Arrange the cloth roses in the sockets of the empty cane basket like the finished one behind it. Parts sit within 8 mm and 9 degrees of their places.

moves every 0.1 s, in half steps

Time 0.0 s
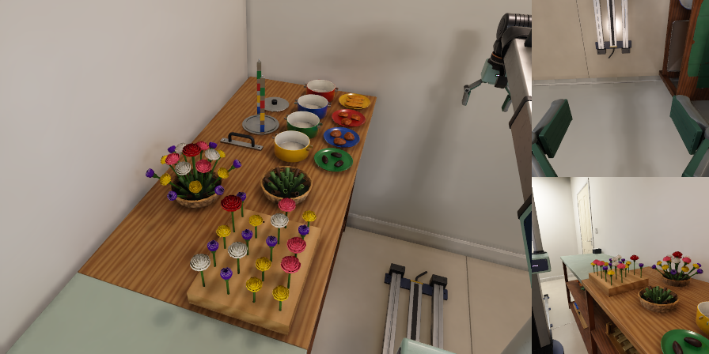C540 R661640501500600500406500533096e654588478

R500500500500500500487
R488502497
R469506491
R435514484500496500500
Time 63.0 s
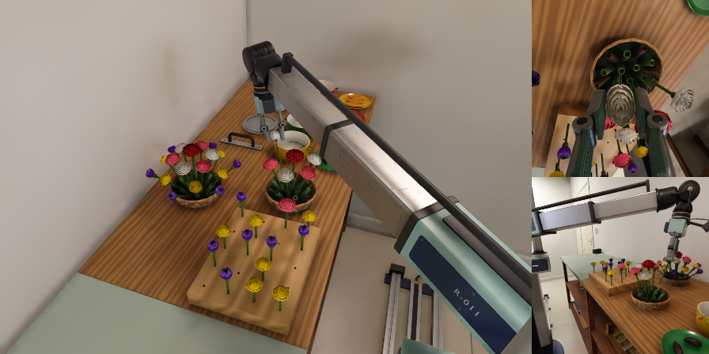C540 R508655485520597490598481510028e509603469

R504512497
R507526495
R511536492
R511538492
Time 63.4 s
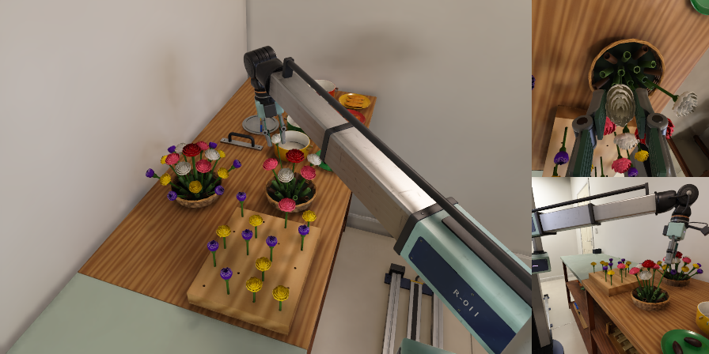C540 R509659484520597489598481510028e509605468

R509538491
R509540491
R506540492
R506534492
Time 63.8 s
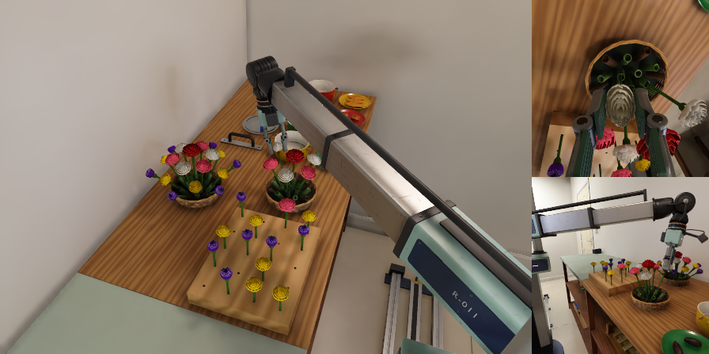C540 R510665483520597489598481510028e511611467

R505524494
hold
hold
hold
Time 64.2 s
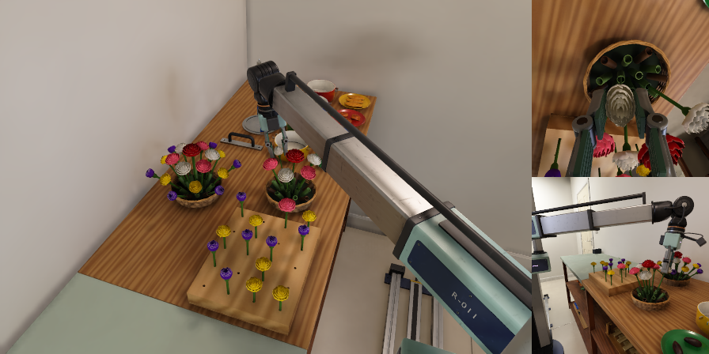C540 R511667482520597490598481510028e511613466

hold
R500500500500500500527
hold
hold
hold
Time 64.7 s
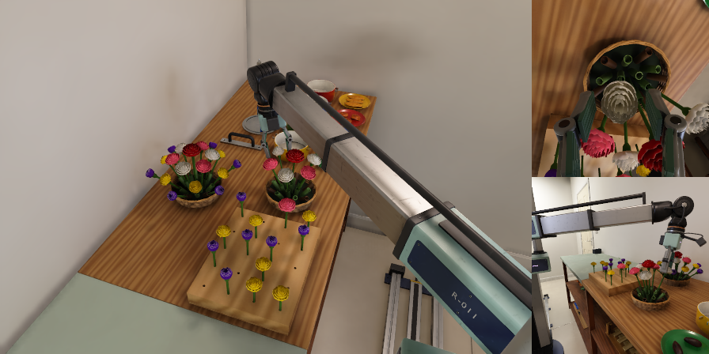C540 R511667482520597490598481510055e511613466

R499496502
R495476506
R489452508
R486428502504498502500
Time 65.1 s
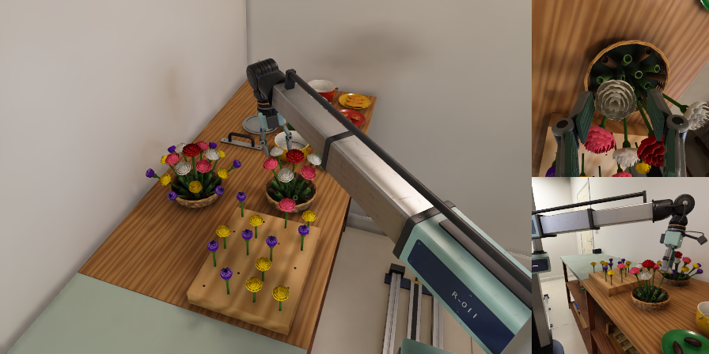C540 R510664483520598490598481510055e511611467

R486416487505496504500
R494424453509492509500
R501440416512490512500
R510464385514486516500
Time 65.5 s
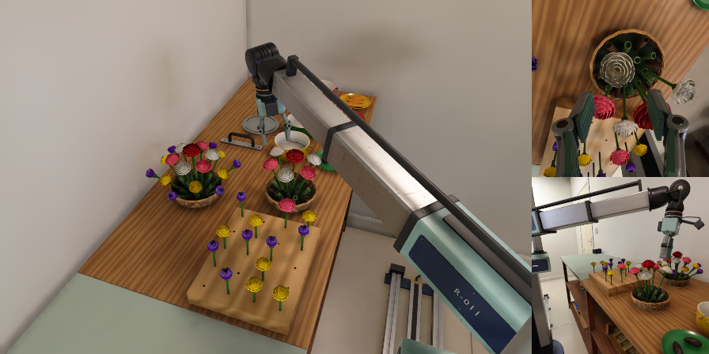C540 R509653478516598494598485513055e511600460

R514482362514486516500
R519500353515484519500
R520512350515484519500
R522524350518484518500
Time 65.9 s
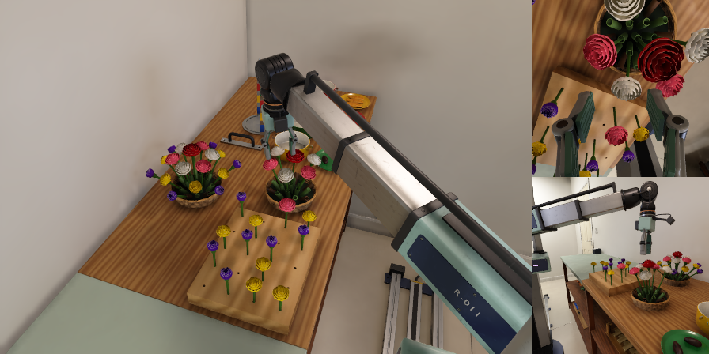C540 R511651456507600503598492520055e520599433

R523532353518484518500
R521546366517486515500
R518556382514486513500
R513570415509490509500
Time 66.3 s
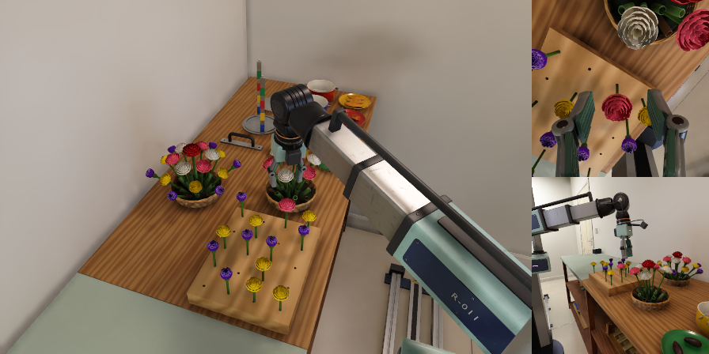C540 R514657435498599513596498527055e529605407

R508578448
R503572475
R501558489
R500536496
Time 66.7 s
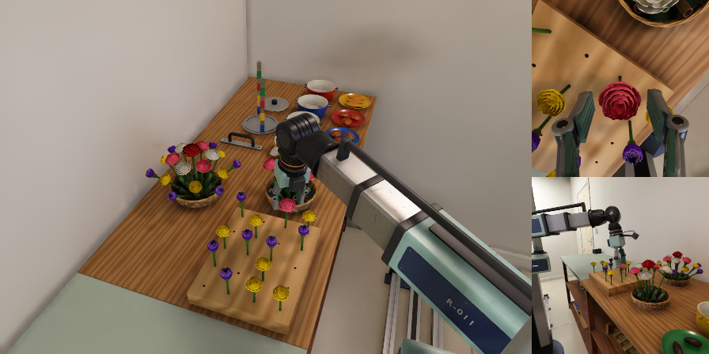C540 R515667428496599515596500529055e532614399

hold
R500508500
hold
hold
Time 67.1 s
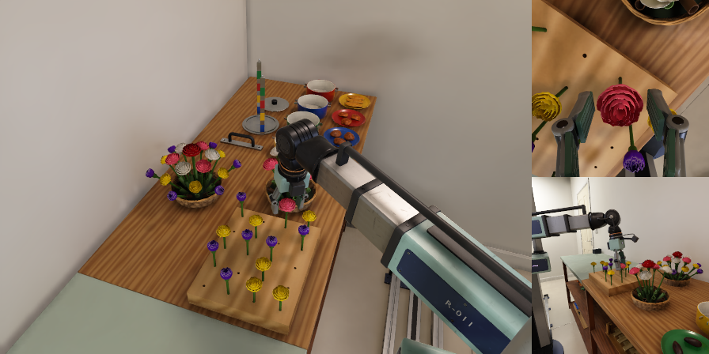C540 R515671428496599514596500529055e532616399

hold
R500500500502500501472
hold
hold
hold
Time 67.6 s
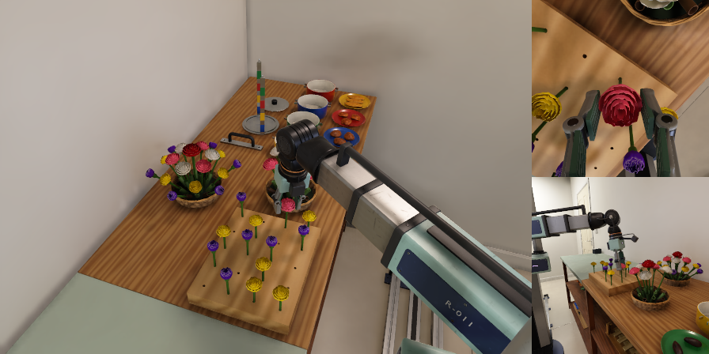C540 R515671428495599515596500529038e532616399

hold
hold
R500502500498500499493
hold
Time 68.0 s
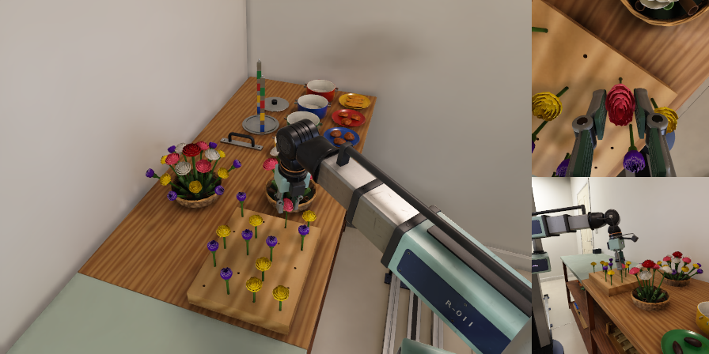C540 R515670428495599515596500529027e532616399

hold
R500502500500500500490
hold
R500502500500500500505
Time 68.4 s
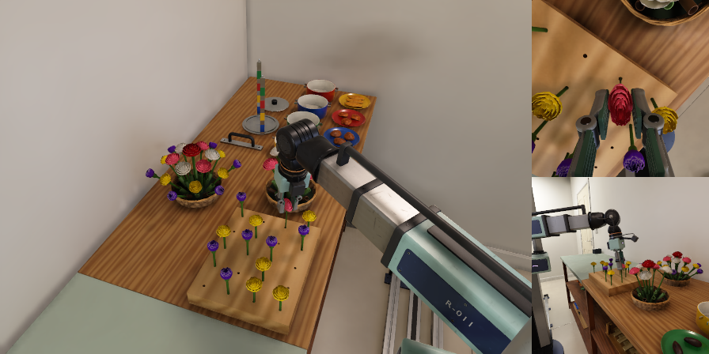C540 R515670428495599515596500529022e532616399

hold
R500502500500500500505
hold
hold
hold
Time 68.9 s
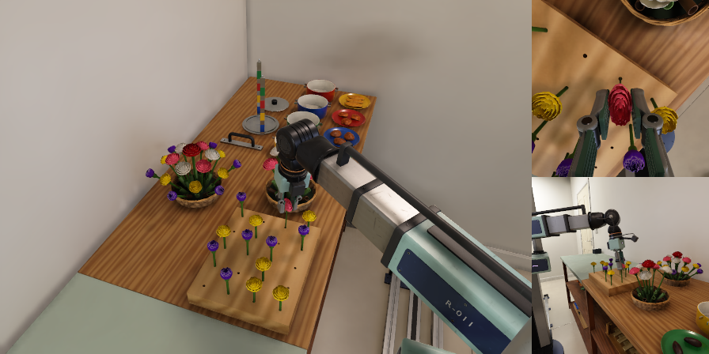C540 R515670428495599515596500529021e532616399

hold
hold
hold
hold
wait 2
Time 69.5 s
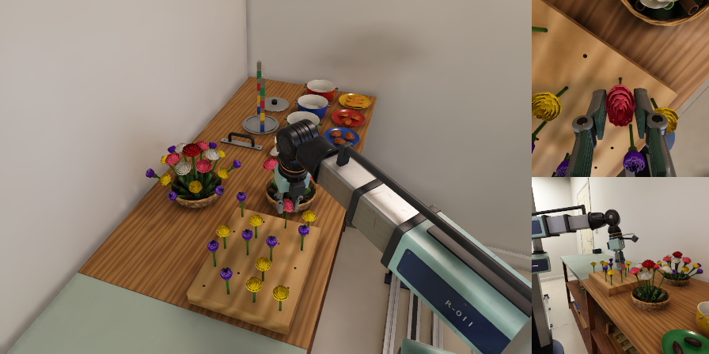C540 R515671428495599515596500529028e532616399

R499478502
R501454503
R502420505
R505396512498502499500
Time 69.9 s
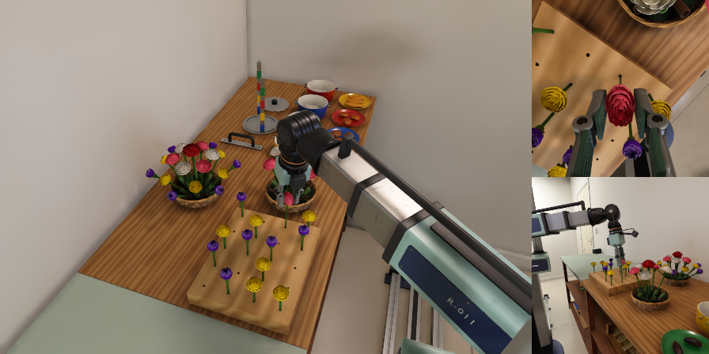C540 R515665428495599515596500529028e532612399

R516384530496508500500
R527384553490516502500
R539392575487522503500
R546400592485526504500
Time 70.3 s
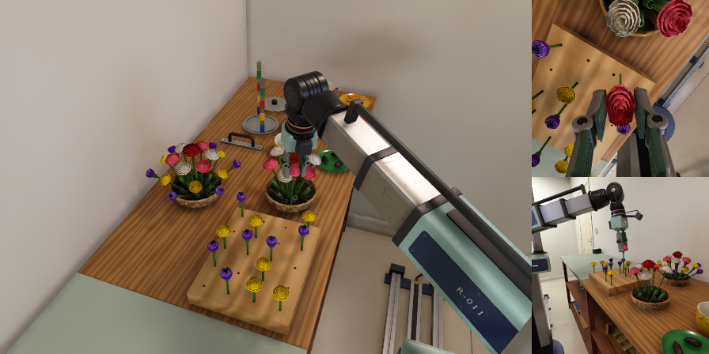C540 R519646436495599511598502522028e534597407

R553410602483528503500
R554416609481530502500
R555428614481532502500
R555438620482532500500
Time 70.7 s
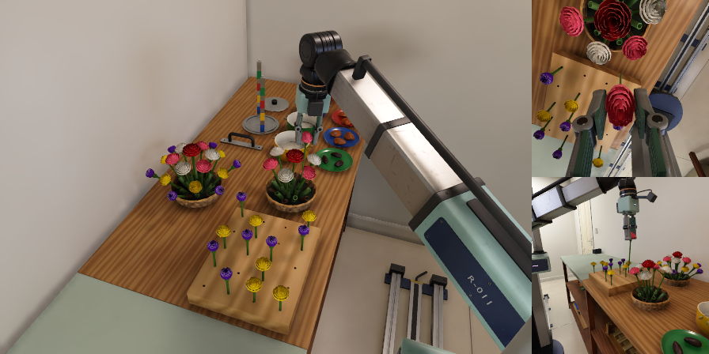C540 R528633453495600502600505505028e540584427

R553456628482532500500
R545474636482530500500
R529496637482530500500
R509516631483528498500
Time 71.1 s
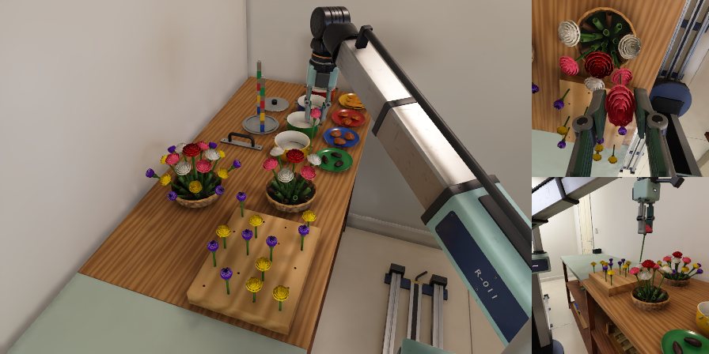C540 R534629473494600493599505488028e545579451

R489546613484528497500
R474574590484528497500
R466600561484528497500
R465614541486526497500
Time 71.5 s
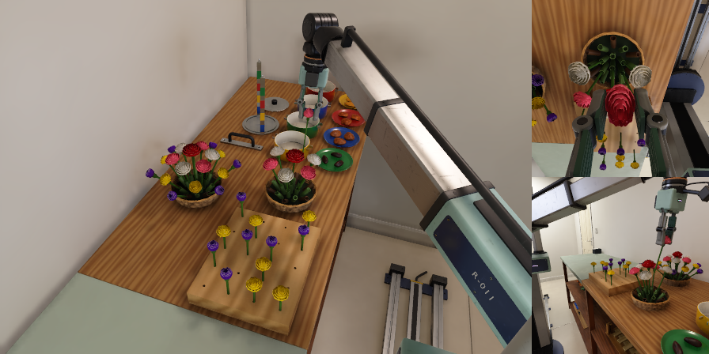C540 R531638486494599486597502475028e542587471

R469610518490518497500
R478594505494512499500
R486562497
hold
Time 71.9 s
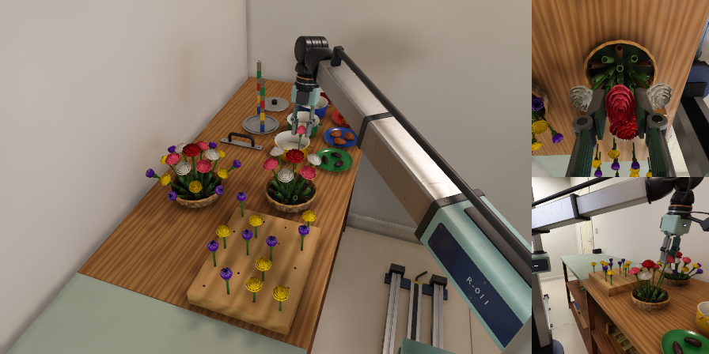C540 R527653488494598481594500467028e539601476

hold
hold
hold
hold
R500516496
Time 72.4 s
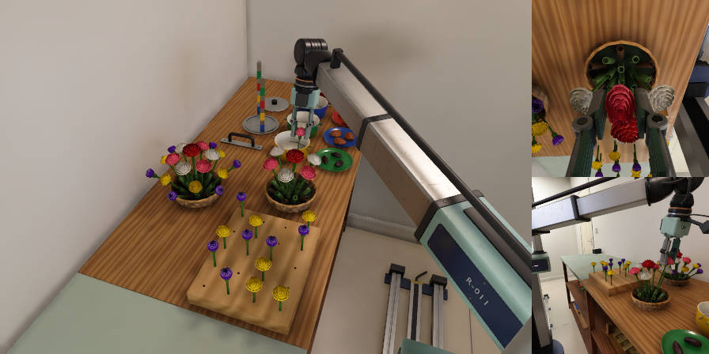C540 R527655488494598481594500467028e539602475

R500530491
R499540488
R497542487
R496540489
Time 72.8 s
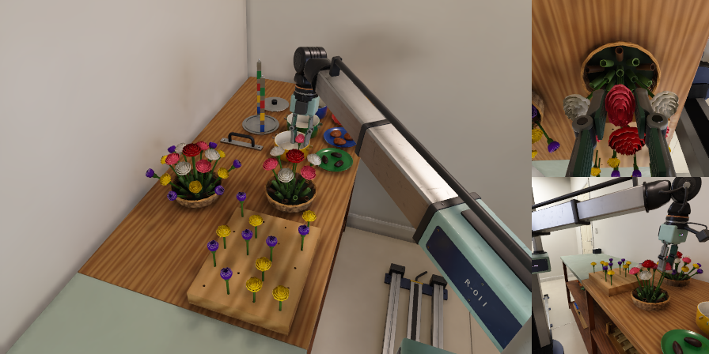C540 R527660487494598481594500467028e539606474

R495540488
R496538489
R496534489
R497524492
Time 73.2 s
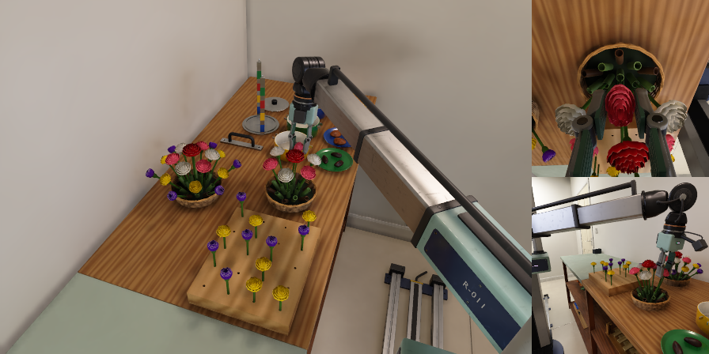C540 R526666485494598481594500467028e538612472

hold
hold
hold
hold
R502500501500500500524
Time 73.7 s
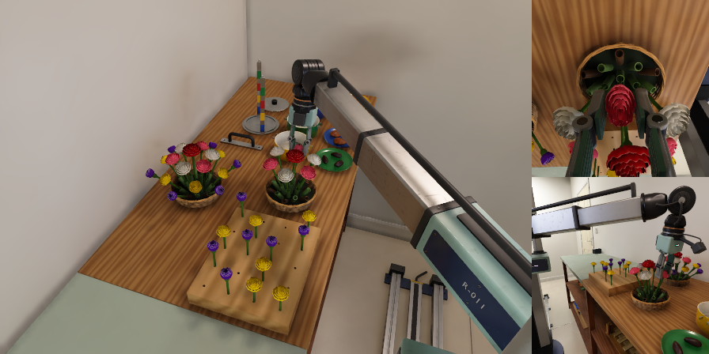C540 R526667484494598481594500467028e538613472

hold
hold
R500500500
R499496502
